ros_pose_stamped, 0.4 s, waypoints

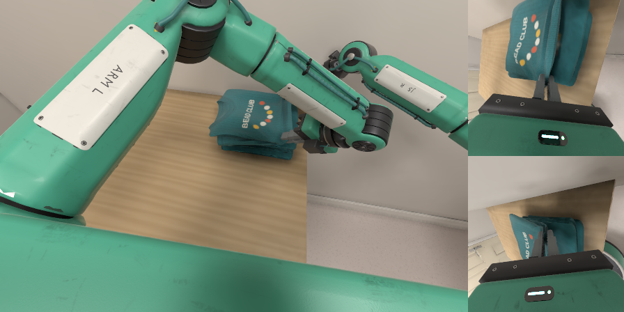R 687 -78 99, 11 65 -75, 0 -76 -65, 7. L 521 -77 98, 38 60 -71, -1 -76 -65, 7. Base. Camera 127 9 557, 56 9 -82, 15 -99 0
right_pose: {position: {x: 0.6873, y: -0.0778, z: 0.0988}, orientation: {x: -0.936, y: 0.019, z: -0.050, w: 0.348}}
right_gripper: {position: 0.0070}
left_pose: {position: {x: 0.5210, y: -0.0774, z: 0.0977}, orientation: {x: -0.921, y: 0.073, z: -0.177, w: 0.340}}
left_gripper: {position: 0.0065}
base: {forward: 0.0000, left: 0.0000, turn_left: 0.000}

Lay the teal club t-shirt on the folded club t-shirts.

right_pose: {position: {x: 0.6879, y: -0.0836, z: 0.0962}, orientation: {x: -0.932, y: 0.020, z: -0.049, w: 0.359}}
right_gripper: {position: 0.0053}
left_pose: {position: {x: 0.5205, y: -0.0844, z: 0.0956}, orientation: {x: -0.918, y: 0.074, z: -0.168, w: 0.352}}
left_gripper: {position: 0.0056}
base: {forward: 0.0000, left: -0.0003, turn_left: 0.000}
